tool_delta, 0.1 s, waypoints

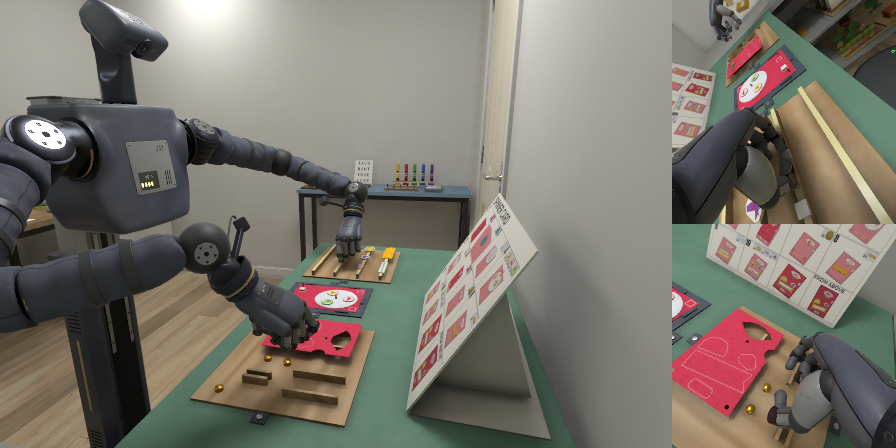R -94 353 603, -5 93 35, 99 9 -11, 17, tips 17 25 106, 17 70 107, 7 44 75, -10 40 66, -21 39 60. L 18 401 1121, -1 100 -3, 25 3 97, 2, tips 18 -34 106, 18 -59 108, 6 -43 67, -10 -40 60, -21 -41 54. Camera 412, 0 24 97, 100 2 0

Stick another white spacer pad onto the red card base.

R500500500499500501501t500500500i500499501m500500500r500500500l500500499 L500499491500500499498t501495498i501504498m500500497r500499499l500499498
